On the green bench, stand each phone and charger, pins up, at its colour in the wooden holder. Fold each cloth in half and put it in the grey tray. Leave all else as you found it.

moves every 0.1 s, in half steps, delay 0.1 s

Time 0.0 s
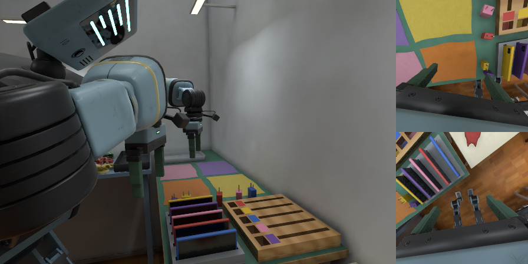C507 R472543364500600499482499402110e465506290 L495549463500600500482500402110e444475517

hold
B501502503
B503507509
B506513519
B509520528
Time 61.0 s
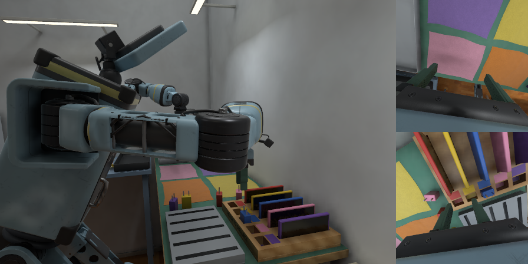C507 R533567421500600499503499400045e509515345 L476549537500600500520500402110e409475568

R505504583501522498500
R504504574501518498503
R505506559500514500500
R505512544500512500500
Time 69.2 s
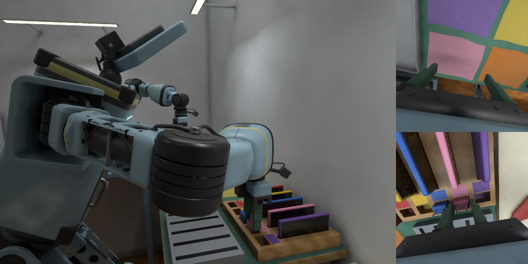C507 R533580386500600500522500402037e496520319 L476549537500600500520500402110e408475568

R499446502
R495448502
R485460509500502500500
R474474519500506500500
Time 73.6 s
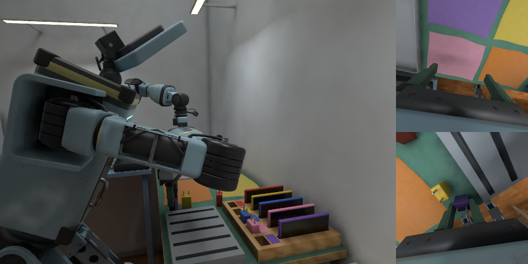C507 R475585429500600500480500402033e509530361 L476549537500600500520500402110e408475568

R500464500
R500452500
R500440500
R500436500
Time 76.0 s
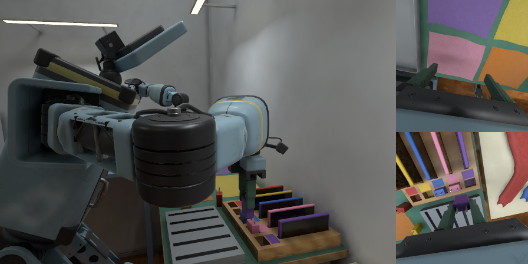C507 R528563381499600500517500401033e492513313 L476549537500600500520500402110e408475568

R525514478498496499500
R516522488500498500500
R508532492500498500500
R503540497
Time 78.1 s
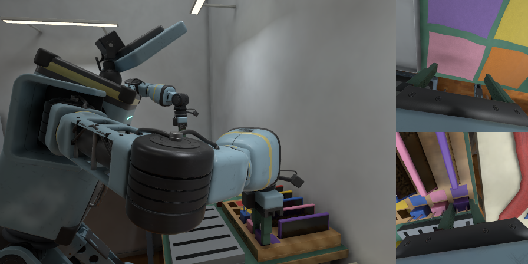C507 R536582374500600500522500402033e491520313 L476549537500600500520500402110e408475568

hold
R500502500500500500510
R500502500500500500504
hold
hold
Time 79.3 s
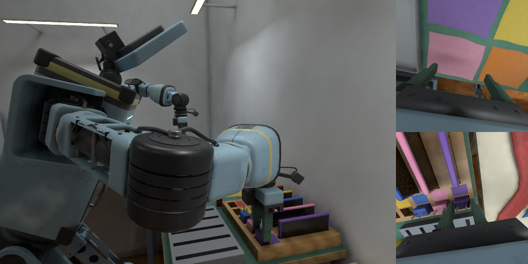C507 R536579374500600500522500402037e491520312 L476549537500600500520500402110e408475568

R499446502
R497448503e503476499
R492462508500506500500
R490478513500512500500
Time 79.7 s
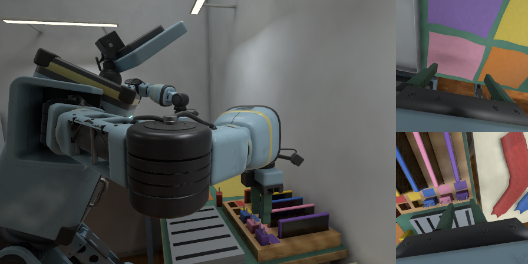C507 R535569375500600500522500402037e491516312 L476549537500600500520500402110e408475568

R485490520500516500500
R483496523502520501500
R475498531502526501500
R468500538500530500503
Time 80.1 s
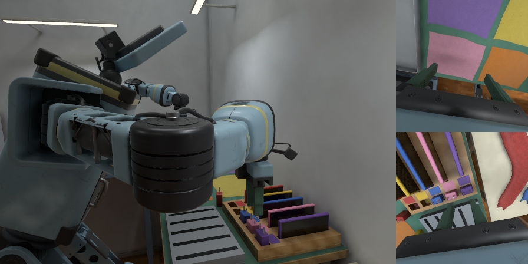C507 R532566379500600501508501400037e492515313 L476549537500600500520500402110e408475568

R465502544500532500500
R465502544500534500500
R463502545500536500500
R463502545501536503500
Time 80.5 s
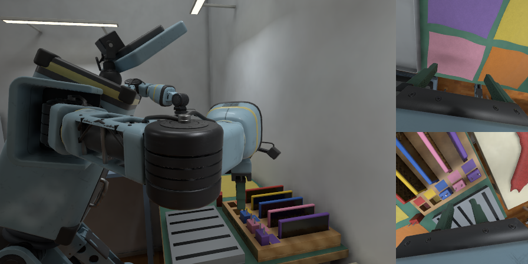C507 R525566388501600500484500401040e495516317 L476549537500600500520500402110e408475568

R463502545501536503500e519500526
R463500545500536500503
R463500545500536500500
R464500543500536500500
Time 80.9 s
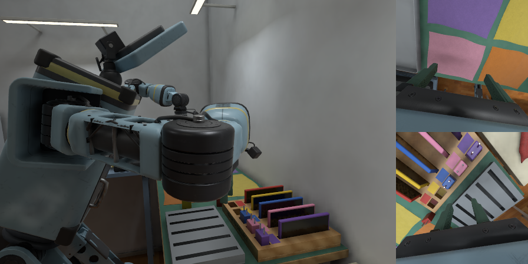C507 R517567398500600500458500409043e499516322 L476549537500600500520500402110e408476568

R463502545502536501500
R463502545502536501500
R463502545499534502500
R463502545499534502500
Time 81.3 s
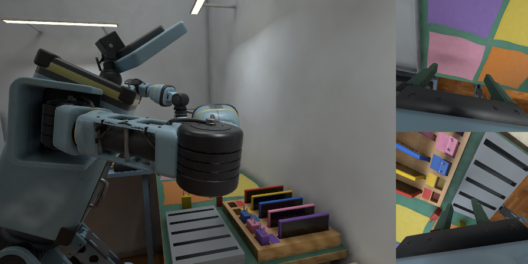C507 R509567408500600500435500424043e503518330 L476549537500600500520500402110e408476568

R464502543500536500500
R463502545502536501503
R463502545502536501500
R463500545500536500500
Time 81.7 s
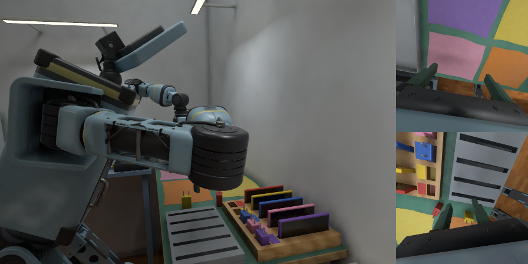C507 R502567416500600500420500440045e507520340 L476549537500600500520500402110e408476568

R463500545500536500500e514500552
R465502544500536500500
R466502542500534500500
R465502539499532502500
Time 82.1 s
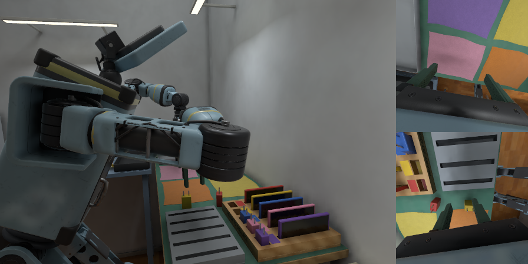C507 R493568427501600500406500467046e510521351 L476549537500600500520500402110e408475568

R471502535501528503500
R476504529502524501500
R483506519500520500500
R488508512500514500500
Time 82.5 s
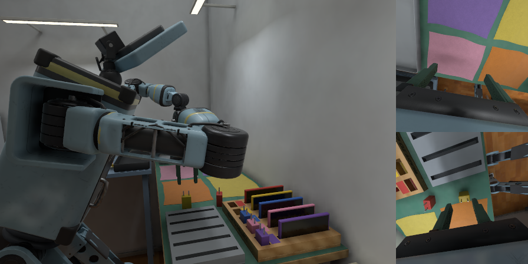C507 R488568434500600500401500486046e511523360 L476549537500600500520500402110e408475568

R493518510500508500500
R494528508
R496540505
R499546502
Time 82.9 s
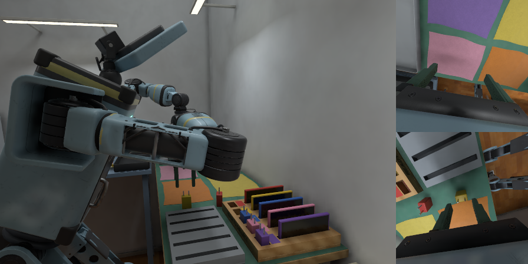C507 R486573436500600500400500491046e511526363 L476549537500600500520500402110e408475568

R500546500
R500540500
R500532500
R500522500
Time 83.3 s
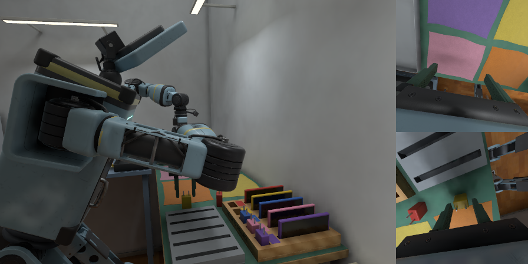C507 R486582436500600500400500491046e510531363 L476549537500600500520500402110e408475568

R500512500
R500504500
hold
hold
R500500500500500500496
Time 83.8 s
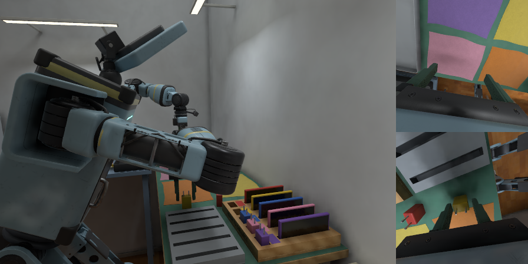C507 R486585436500600500400500491046e509532363 L476549537500600500520500402110e408475568

hold
R500500500500500500496
hold
R500500500500500500496
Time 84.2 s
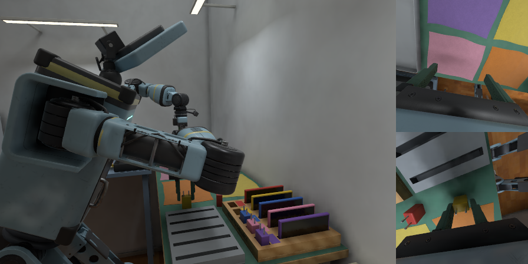C507 R486585436500600500400500491038e509532363 L476549537500600500520500402110e408475568

hold
R500500500500500500496
hold
R500500500500500500496
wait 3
R500490500
R500478500
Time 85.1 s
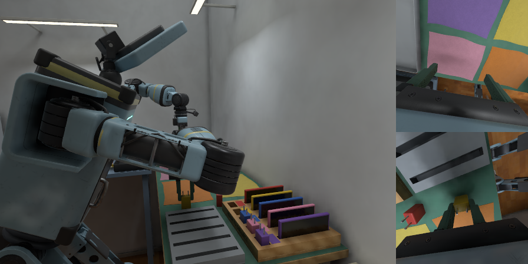C507 R486585436500600500400500491033e509532363 L476549537500600500520500402110e408475568

R500462500
R500450500
R500442500
R500438500
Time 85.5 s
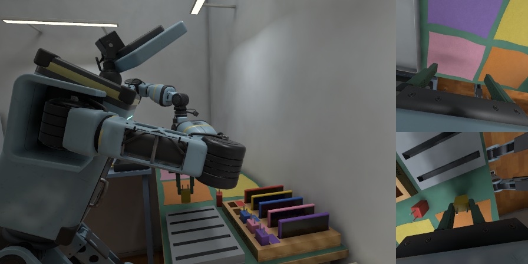C507 R486577436500600500400500491033e510529363 L476549537500600500520500402110e408475568

R505444498
R511456494500498500500
R512474492500492500500
R510486493500486500500
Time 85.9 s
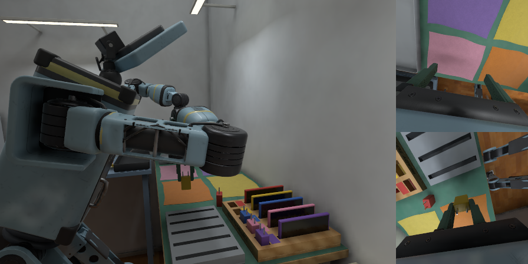C507 R487566435500600500400500491033e511523363 L476549537500600500520500402110e408475568

R511494494500482500500
R514496493500478500500
R517498490500476500500
R523498488500472500500
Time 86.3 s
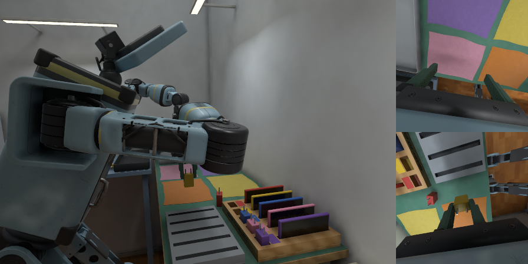C507 R490563434500600500403500478033e512521361 L476549537500600500520500402110e408475568

R527500483500468500500
R530500482500466500500e499488473
R530500482500466500500
R530500482501466498500
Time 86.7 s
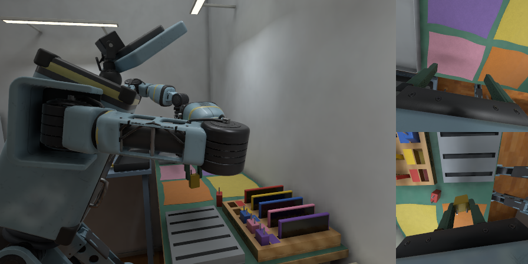C507 R495563430500600500410500456033e511520356 L476549537500600500520500402110e408475568

R530500482501466498500
R531500483500466500500
R531500483500466500500
R530500482500464500500
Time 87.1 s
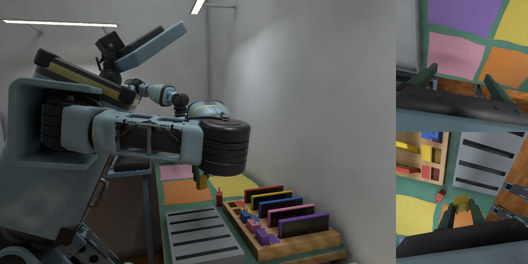C507 R501563427500600500424500435033e510519351 L476549537500600500520500402110e408476568

R530500482498464499500
R530500482498466499500
R530500482501466498500
R530500481501466498500
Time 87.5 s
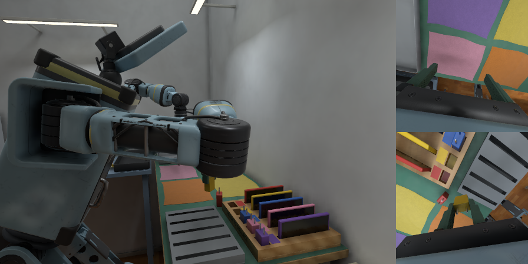C507 R508563423500600500444499417033e510518347 L476549537500600500520500402110e408476568

R530500481500464500500
R531500483500466500500
R531498483500466500500
R530498482500466500500
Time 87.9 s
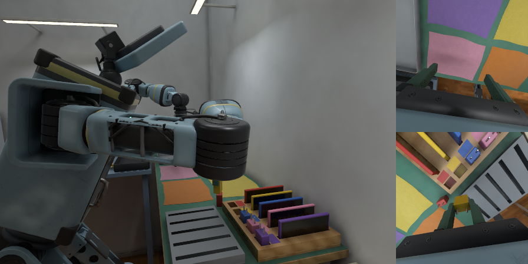C507 R514563419500600500467500406033e508517343 L476549537500600500520500402110e408476568

R530500482500464500500
R530500482499464497500
R529500484499468497500
R526500485500470500500
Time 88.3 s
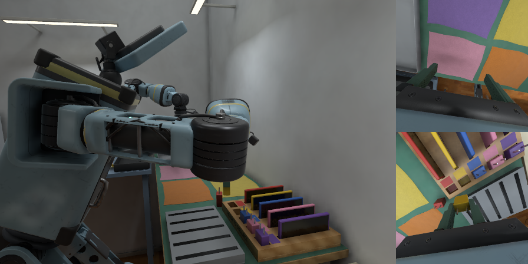C507 R520563416499600500489500401033e508517340 L476549537500600500520500402110e408476568

R520502489500474500500
R515504491500478500500
R512506492500482500500
R511506494500484500500
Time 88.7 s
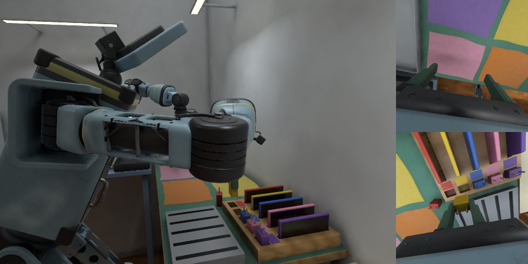C507 R525564413500600500512500401033e507517338 L476549537500600500520500402110e408476568

R511512494500488500500
R510520493500492500500
R507532494
R503538497
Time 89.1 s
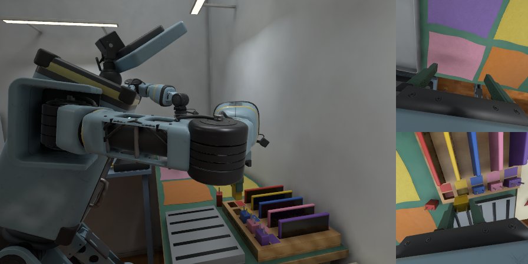C507 R527566411500600500522500402033e507518337 L476549537500600500520500402110e408476568

R502534501
R500524500
hold
R500502500
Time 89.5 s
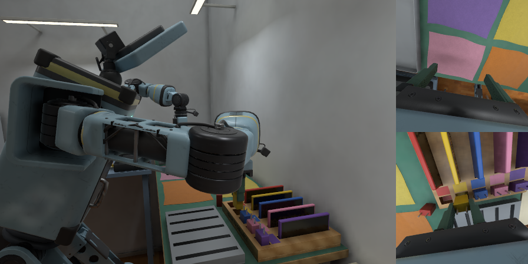C507 R528573411500600500522500402033e506521337 L476549537500600500520500402110e408476568

hold
hold
R500508500
R500514500
R500520500
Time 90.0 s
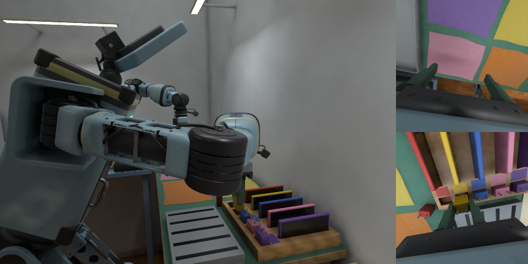C507 R528575411500600500522500402033e506521337 L476549537500600500520500402110e408476568

R500520500
R500522500
R502524501e500502500
R500522500
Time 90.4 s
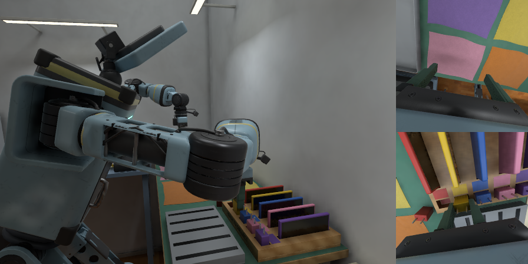C507 R528579411500600500522500402033e506523337 L476549537500600500520500402110e408476568

R500518500
R500510500
R500504500
hold
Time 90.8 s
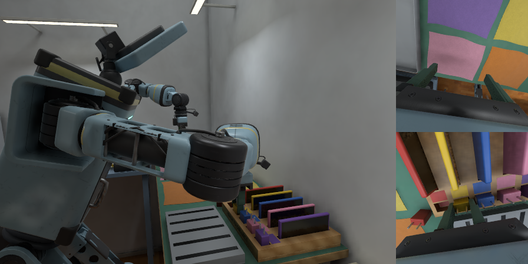C507 R528582411500600500522500402033e506524338 L476549537500600500520500402110e408476568

hold
R500502500500500500510
R500500500500500500504
R500500500
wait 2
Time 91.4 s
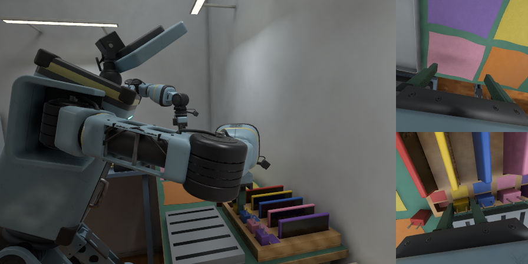C507 R528582411500600500522500402037e506524338 L476549537500600500520500402110e408476568

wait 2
R500490500
R500478500
R500460500
R500448500
R499446502
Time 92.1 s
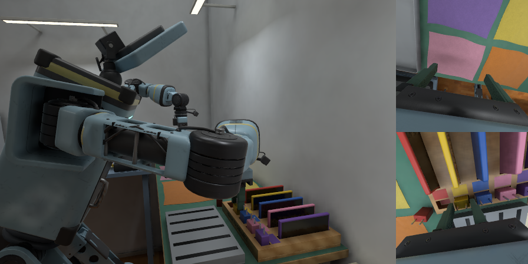C507 R528579411500600500522500402037e506522337 L476549537500600500520500402110e408476568

R497448507500500500503
R491462520500504500500
R485480535500510500500
R477494553500516500500
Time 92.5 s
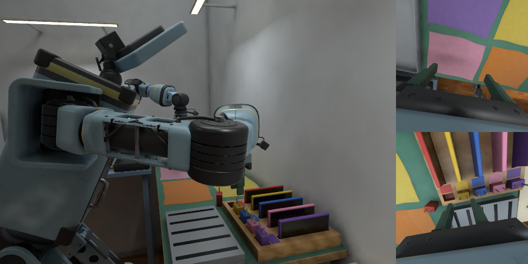C507 R527567413500600500521500402040e507518339 L476549537500600500520500402110e408476568

R471502566500518500505
R467506575499520502500
R467506575499520502500
R471506566500520500500
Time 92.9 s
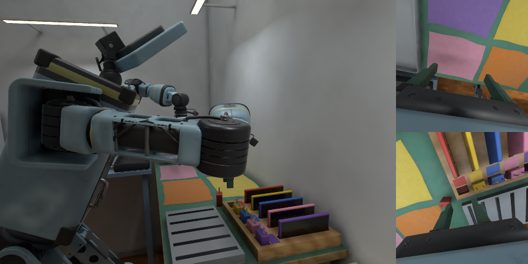C507 R522567426500600500508500400045e510519350 L476549537500600500520500402110e408476568

R474510554501516498500
R482520536502510501500
R490530522502506501503
R495540511
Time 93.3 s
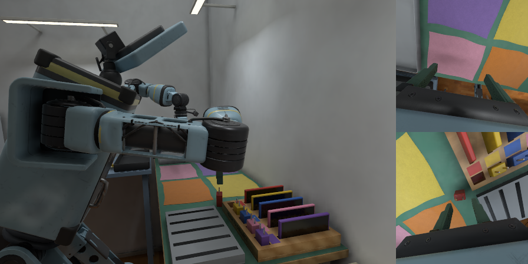C507 R516570438500600500496500400045e512521361 L476549537500600500520500402110e408476568

R498548504
R500548500
R500542500
R500534500
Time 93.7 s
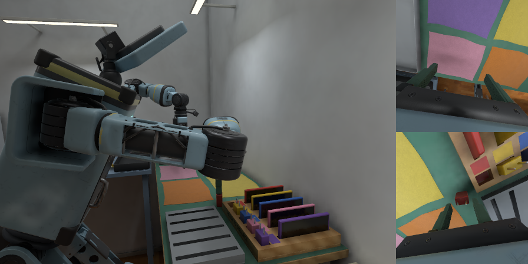C507 R516579439500600500495500400048e511526362 L476549537500600500520500402110e408476568

R500524500
R500512500
hold
hold
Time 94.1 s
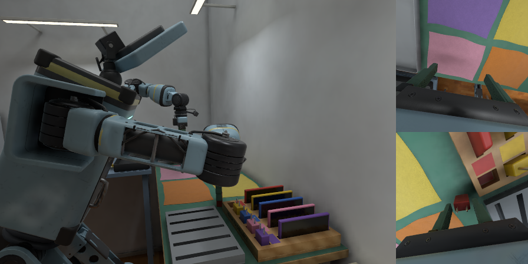C507 R516584439500600500495500400048e510528362 L476549537500600500520500402110e408476568

R500500500500500500496
hold
hold
R500500500500500500496
hold
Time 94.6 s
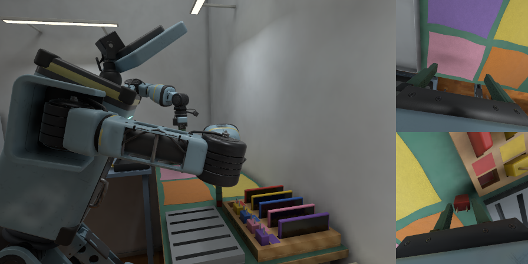C507 R516584439500600500495500400044e510528362 L476549537500600500520500402110e408476568

R500500500500500500496
hold
R500500500500500500496
hold
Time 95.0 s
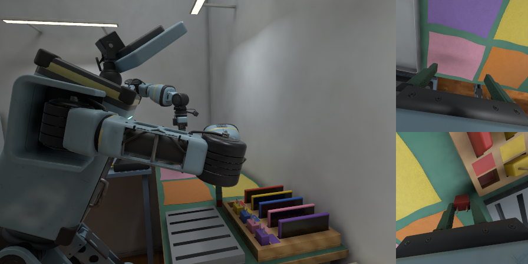C507 R516584439500600500495500400036e510528362 L476549537500600500520500402110e408476568

R500500500500500500496
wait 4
R500490500
R500478500
R500464500
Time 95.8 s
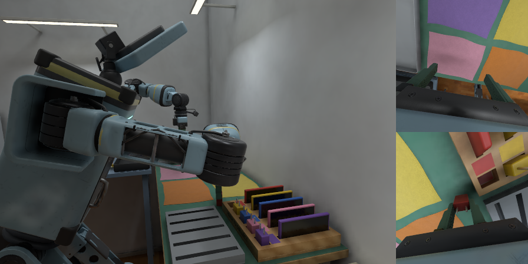C507 R516583439500600500495500400033e510528362 L476549537500600500520500402110e408476568

R500454500
R500450500
R501454498
R503464493
